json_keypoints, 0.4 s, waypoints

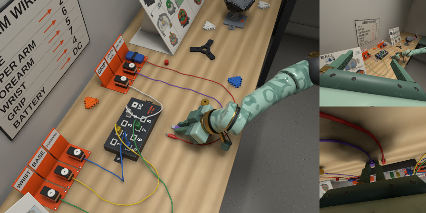R 547 -233 18, 70 -4 -72, 7 100 1, 14. L 454 296 404, 65 -72 -24, -76 -63 -18, 110. Base. Camera 392 231 826, 25 -52 -82, -92 -39 -4
{"right": {"points": [463.5, -227.9, 104.0, 546.1, -249.8, 18.0, 548.4, -216.0, 18.3]}, "left": {"points": [375.8, 382.7, 432.6, 404.5, 255.5, 392.3, 503.2, 337.0, 415.4]}, "base": [0.0, 0.0, 0.000]}

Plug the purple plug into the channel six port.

{"right": {"points": [466.3, -225.5, 126.7, 548.8, -240.2, 40.3, 551.4, -220.4, 41.6]}, "left": {"points": [375.7, 382.7, 432.7, 404.4, 255.5, 392.3, 503.1, 336.9, 415.5]}, "base": [-0.1, 0.0, 0.000]}
